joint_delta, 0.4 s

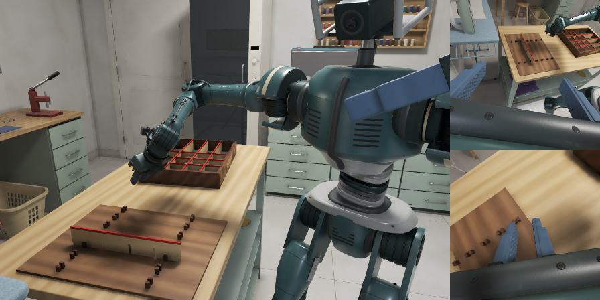R joints 67 85 -83 120 45 -98 -58, 355 -517 124, 7 -65 -75, -100 -10 -1, 23. L joints 86 47 -42 75 -53 93 -42, 504 204 473, 6 -89 -46, -100 -7 0, 110. Torso joints 414. Base. Camera 837 310 523, -69 -65 -31, -69 72 0

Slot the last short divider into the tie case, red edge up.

R547334478413460513420500 L498501500501500499499500 T501 B500500500
